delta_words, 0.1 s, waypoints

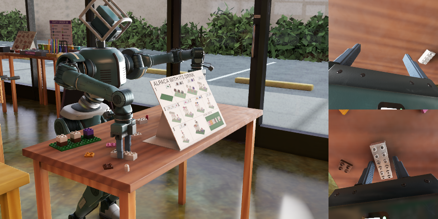R -147 483 1265, 0 100 -1, 38 1 92, 47. L 183 387 1993, 0 100 0, -64 0 -77, 110. Base. Camera 503, 0 24 97, 100 -1 0

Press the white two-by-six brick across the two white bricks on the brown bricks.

R down 1 tipaway 0 close 40 L up 1 B499500500
